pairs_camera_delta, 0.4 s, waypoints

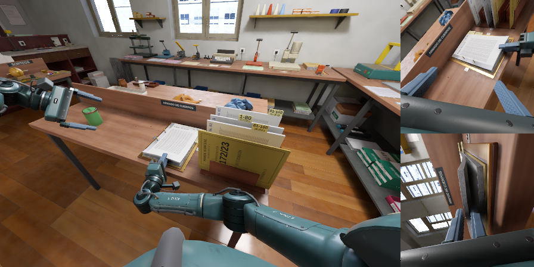R -161 110 630, 10 -55 83, 4 84 55, 14. L -402 -77 524, 69 19 70, 5 95 -31, 110. Base. Head -10 38. Camera 506, 0 -79 -62

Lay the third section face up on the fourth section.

R: position x=+5 y=+16 z=-28 rotation rx=+0.0 ry=+0.3 rz=-0.4 grip=+12 | L: position x=+0 y=+0 z=+0 | base forward=+0 left=+0 turn_left=+0.0
